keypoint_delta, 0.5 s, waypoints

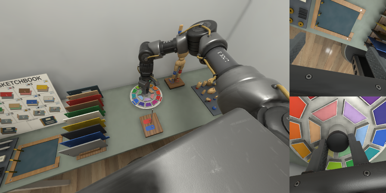R 10 575 483, 0 100 0, -54 0 -84, 37. L -569 329 109, 0 100 0, 91 0 42, 110. Base. Head -25 53. Camera 638, 0 80 60, 100 0 0

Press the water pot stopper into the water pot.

R500516500496500492506500508 L500500500 B500500500
